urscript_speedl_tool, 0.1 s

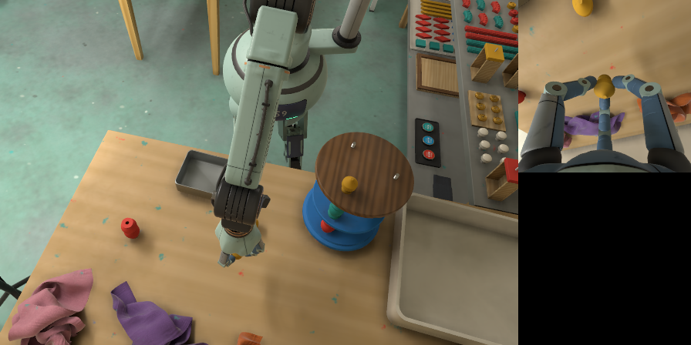R 1 850 309, 0 100 0, 39 0 -92, 27, tips 0 -22 146, 18 11 146, -18 11 146. Base. Camera 962, 5 85 52, 100 -6 0

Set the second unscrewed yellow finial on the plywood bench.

speedl(in_tool([-0.089, 0.046, 0.178, 0.03, -0.02, 1.82]), a=5)
rq_move(234)
set_thumb([0.000, 0.000, 0.000])
set_index([0.000, 0.000, 0.000])
set_middle([0.000, 0.000, 0.000])
set_base([0.000, 0.000, 0.00])
